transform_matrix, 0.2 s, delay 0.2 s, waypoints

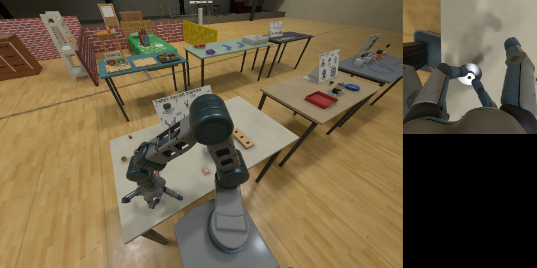R 298 227 66, 0 0 -100, 87 -49 0, 17, tips 0 -18 157, 101 0 154, 0 18 157, -106 0 152. Base. Head -24 47. Camera 13 131 723, 63 -28 -73, -40 -92 0
matrix: 0.488 0.873 0.001 0.298 0.873 -0.488 0.002 0.227 0.002 0.000 -1.000 0.066; gripper: 0.017; thumb: 0.000 -0.018 0.157; index: 0.101 0.000 0.154; middle: 0.000 0.018 0.157; ring: -0.106 0.000 0.152
base: 0.000 0.000 0.000
head: -0.412 0.812

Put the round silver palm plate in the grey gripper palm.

matrix: 0.517 0.855 0.041 0.307 0.851 -0.518 0.088 0.224 0.096 -0.011 -0.995 0.098; gripper: 0.003; thumb: 0.000 -0.012 0.153; index: 0.097 0.000 0.156; middle: 0.000 0.009 0.153; ring: -0.109 0.000 0.150
base: 0.000 0.000 0.001
head: -0.407 0.812
